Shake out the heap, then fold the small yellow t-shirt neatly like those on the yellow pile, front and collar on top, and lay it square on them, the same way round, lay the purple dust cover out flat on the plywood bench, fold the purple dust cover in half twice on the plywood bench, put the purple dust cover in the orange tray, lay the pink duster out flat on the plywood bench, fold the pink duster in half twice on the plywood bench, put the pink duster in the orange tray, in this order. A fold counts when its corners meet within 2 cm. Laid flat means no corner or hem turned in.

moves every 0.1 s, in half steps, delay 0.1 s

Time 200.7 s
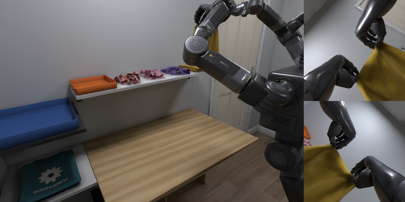C520 R602487543461567563427436523000t518539624i522554626m504552627r487547622l472548609e705512519 L574488526461567563497568427000t515460623i522447626m504450625r487453622l473451609e545520436

hold
hold
hold
hold
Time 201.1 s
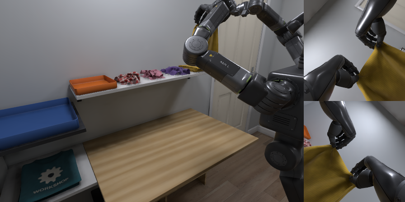C520 R602487543461567563427436523000t518539624i522554626m504552627r487547622l472548609e705512519 L574488526461567563497568427000t515460623i522447626m504450625r487453622l473451609e545520436

hold
hold
hold
hold
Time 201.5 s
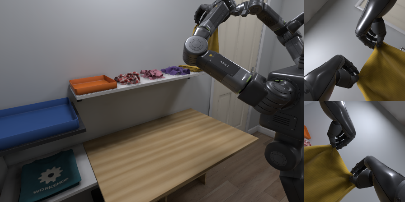C520 R602487543461567563427436523000t518539624i522554626m504552627r487547622l472548609e705512519 L573488526461567563497568427000t515460623i522447626m504450625r487453622l473451609e545520436

hold
R501520494497500498500 L502520492497500498500
R503546488493500496500 L505546489493500496500
R506574483490500494500 L505574484490500494500
